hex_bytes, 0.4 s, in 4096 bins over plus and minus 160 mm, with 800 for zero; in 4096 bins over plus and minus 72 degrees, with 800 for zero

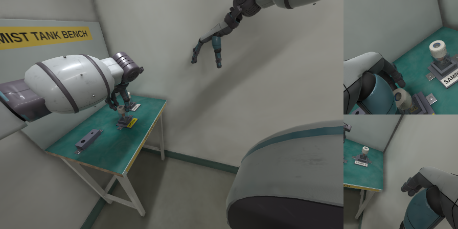R 176 147 634, 0 100 0, -75 0 66, 119, tips 21 -14 152, 30 130 154, 6 130 155. L -272 348 513, 2 100 1, 94 -1 -34, 49, tips 22 -23 153, 34 -93 154, 9 -93 154. Base. Camera 1251, 0 61 79, 100 0 0

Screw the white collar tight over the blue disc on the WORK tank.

8008008008008008000008008008008008008008008008007FE7F97F58078046B9957800800800800800800800800800800800800
